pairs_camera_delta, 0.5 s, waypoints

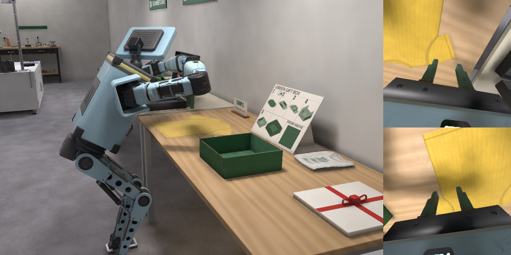R -7 -122 2057, 1 96 28, -36 -25 90, 44. L 9 -220 2409, 1 96 27, -38 -25 89, 44. Base. Camera 1404, -1 -96 -27

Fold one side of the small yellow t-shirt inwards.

R: position x=-149 y=+8 z=+133 grip=-9 | L: position x=+16 y=+62 z=+32 grip=-8
